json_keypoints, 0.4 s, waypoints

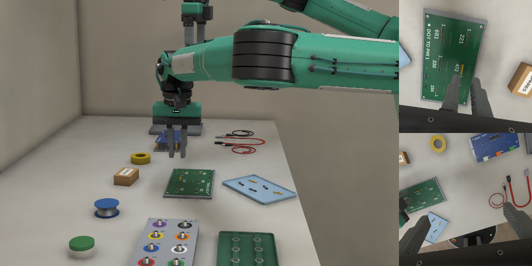R 672 -62 1111, 0 0 -100, 0 -100 0, 110. L 659 152 882, 0 -1 -100, 98 17 0, 16. Camera 328 1262 1231, 23 -94 -25, -97 -24 1
{"right": {"points": [672.7, -61.6, 1230.6, 672.5, 3.3, 1110.5, 672.4, -126.7, 1110.7]}, "left": {"points": [658.8, 153.1, 1001.9, 676.8, 155.6, 881.9, 641.0, 149.3, 881.9]}}

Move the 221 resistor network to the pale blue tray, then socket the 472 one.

{"right": {"points": [672.6, -61.7, 1230.6, 672.5, 3.2, 1110.6, 672.4, -126.8, 1110.7]}, "left": {"points": [654.0, 146.9, 943.1, 671.8, 149.3, 823.1, 636.0, 143.3, 823.2]}}
